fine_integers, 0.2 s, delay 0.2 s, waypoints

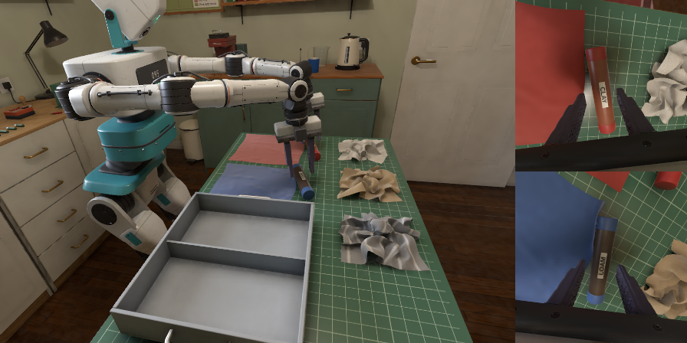R 641 -120 57, 10 3 -99, 96 27 11, 55. L 667 135 57, 17 3 -99, 97 17 17, 54. Base. Camera 656 -904 508, -17 85 -50, 98 17 -5
64050,-11996,5746,18591,24470,1275,5451,66715,13516,5745,19495,23140,2006,5420,0,0,0

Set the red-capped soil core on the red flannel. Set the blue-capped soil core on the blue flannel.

64312,-12089,2352,18624,24519,1346,5451,67381,13497,2363,19473,23173,1932,5420,0,0,0
